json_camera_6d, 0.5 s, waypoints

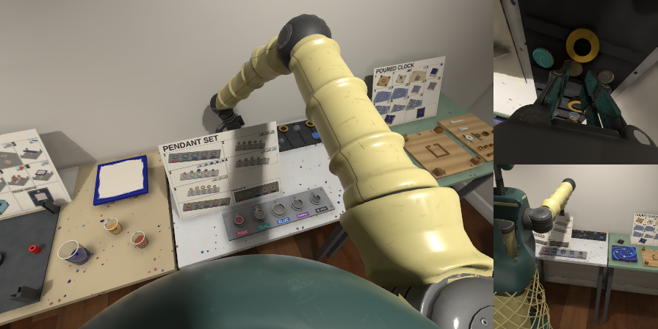R -21 -114 1095, 36 56 74, -25 -71 66, 28. Base. Head -16 51. Camera 1637, 0 -63 -78
{"arm": {"position": [-0.021, -0.114, 1.095], "rotation": [-0.898, 0.425, 0.113, -0.252, -0.708, 0.659], "gripper": 0.028}, "base": [0.000, 0.000, 0.000], "head": [-0.282, 0.892]}

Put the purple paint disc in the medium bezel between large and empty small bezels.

{"arm": {"position": [-0.021, -0.118, 1.088], "rotation": [-0.902, 0.419, 0.108, -0.252, -0.712, 0.656], "gripper": 0.050}, "base": [0.000, 0.000, 0.000], "head": [-0.282, 0.891]}
